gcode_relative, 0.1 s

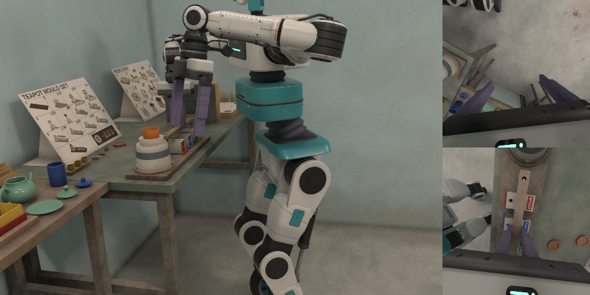R 345 -144 100, 0 0 -100, 86 -50 0, 23. L 406 421 233, 20 6 -98, -26 97 0, 128. Base. Camera 571 1492 496, -22 -93 -29, -97 24 -6

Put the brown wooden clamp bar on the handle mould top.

T1 G91 G1 X0.2 Y0.0 Z-4.7 A0.0 B0.0 C0.0 S0.4
